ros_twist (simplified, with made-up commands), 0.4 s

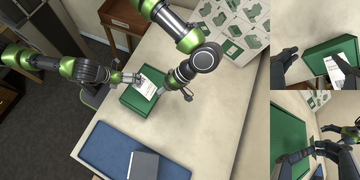R 486 -48 163, 84 43 -33, 40 -9 91, 0, tips 0 -6 128, 12 6 130, -12 7 130. L 616 -20 154, -6 12 -99, -58 -81 -6, 90, tips 0 54 145, 12 -53 146, -12 -53 146. Base. Camera 628 -262 706, -25 28 -93, 87 48 -9

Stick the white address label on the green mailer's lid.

right_twist: {linear: {x: 0.002, y: -0.002, z: -0.051}, angular: {x: 0.00, y: 0.05, z: 0.00}}
right_gripper: {position: 0.000}
right_thumb: {thumb_x: 0.000, thumb_y: -0.003, thumb_z: 0.003}
right_index: {index_x: 0.000, index_y: 0.000, index_z: 0.000}
right_middle: {middle_x: 0.000, middle_y: 0.000, middle_z: 0.000}
left_twist: {linear: {x: -0.076, y: 0.005, z: -0.054}, angular: {x: 0.00, y: 0.00, z: 0.00}}
left_gripper: {position: 0.091}
left_thumb: {thumb_x: 0.000, thumb_y: 0.000, thumb_z: 0.000}
left_index: {index_x: 0.000, index_y: 0.000, index_z: 0.000}
left_middle: {middle_x: 0.000, middle_y: 0.000, middle_z: 0.000}
cmd_vel: {linear: {x: 0.000, y: 0.000}, angular: {z: 0.000}}
